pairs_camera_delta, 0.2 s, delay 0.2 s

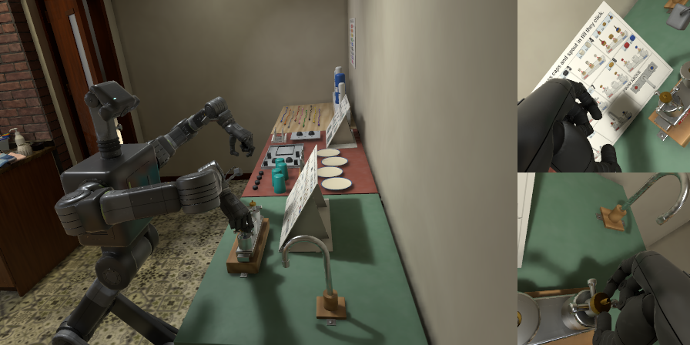R -55 198 1205, 11 92 37, 69 20 -69, 7, tips 13 31 106, 18 62 109, 6 44 64, -10 41 57, -21 40 52. L -62 -60 1420, 11 93 36, -87 -9 49, 19, tips 17 -23 107, 17 -71 108, 7 -43 74, -10 -40 66, -21 -39 60. Base. Camera 747, -11 -92 -36

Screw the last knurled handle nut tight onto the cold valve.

R: position x=+0 y=+0 z=+0 rotation rx=+0.5 ry=+5.4 rz=+2.2 grip=-7 thumb thumb_x=+7 thumb_y=+14 thumb_z=-8 index index_x=+3 index_y=-16 index_z=-10 middle middle_x=+0 middle_y=+1 middle_z=-1 ring ring_x=-1 ring_y=+1 ring_z=-1 little little_x=+0 little_y=+1 little_z=-1 | L: position x=-1 y=-1 z=+0 grip=-1 thumb thumb_x=+0 thumb_y=+0 thumb_z=+0 index index_x=+0 index_y=+0 index_z=+0 middle middle_x=+0 middle_y=+0 middle_z=-1 ring ring_x=+0 ring_y=+0 ring_z=-1 little little_x=+0 little_y=+0 little_z=+0 | base forward=+0 left=+0 turn_left=+0.0
